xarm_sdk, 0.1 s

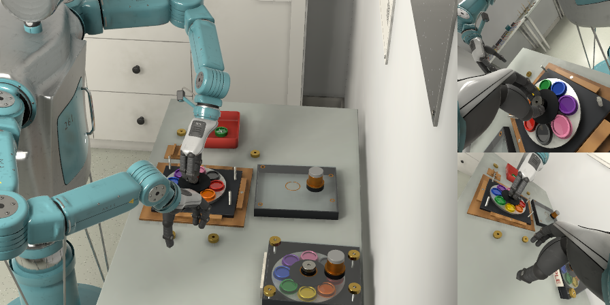R 445 -247 93, 0 0 -100, 58 81 0, 70, tips 15 4 125, 24 89 126, 6 89 125. L 426 3 64, 1 1 -100, 22 98 1, 19, tips 16 -30 124, 24 -64 125, 6 -64 125. Base. Camera 690 -1465 1150, -10 82 -57, 99 12 -1
right.set_servo_cartesian([445.4, -247.3, 93.5, 179.8, -0.1, 144.5])
right.set_gripper_position(620)
right.move_thumb(15.2, 4.0, 124.5)
right.move_index(23.7, 88.8, 125.6)
right.move_middle(6.3, 89.4, 125.2)
left.set_servo_cartesian([425.8, 2.6, 63.9, 179.5, 0.4, 167.6])
left.set_gripper_position(171)
left.move_thumb(15.8, -29.8, 124.1)
left.move_index(23.8, -64.1, 124.8)
left.move_middle(5.8, -64.1, 124.9)
base.move(0.0, 0.0, 0.0)

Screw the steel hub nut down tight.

right.set_servo_cartesian([445.4, -247.8, 93.3, 179.8, -0.2, 144.5])
right.move_thumb(15.3, 4.1, 124.5)
right.move_index(23.6, 89.0, 125.6)
right.move_middle(6.3, 89.6, 125.2)
left.set_servo_cartesian([425.7, 2.6, 63.9, 179.7, 0.0, 142.6])
left.set_gripper_position(37)
left.move_thumb(14.8, -41.8, 120.3)
left.move_index(22.7, -59.7, 123.8)
left.move_middle(5.6, -58.8, 122.9)
base.move(-0.1, -0.1, 0.0)
